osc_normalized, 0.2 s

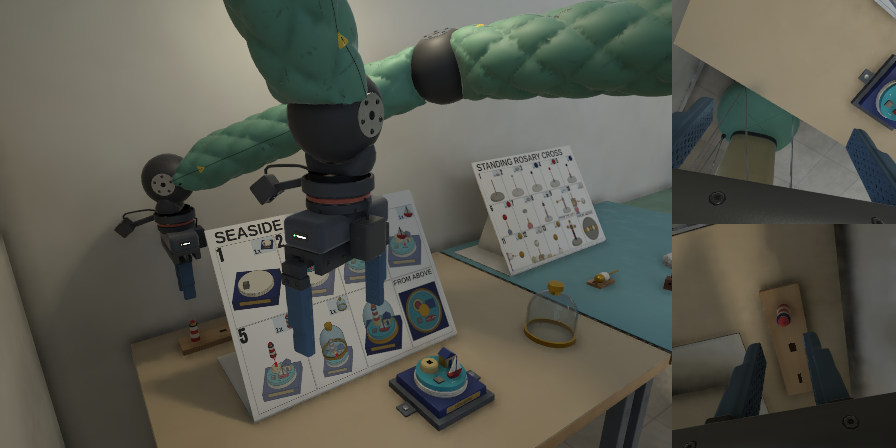R 946 -121 124, 0 0 -100, 94 -35 0, 32. L 512 -48 249, 0 0 -100, 0 -100 0, 110. Camera 254 270 490, 60 -73 -32, -78 -63 -4

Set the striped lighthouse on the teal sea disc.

[-0.001, 0.003, -0.162, 0.000, 0.000, 0.000, 0.41, 0.000, 0.000, 0.000, 0.000, 0.000, 0.000, -1.00]
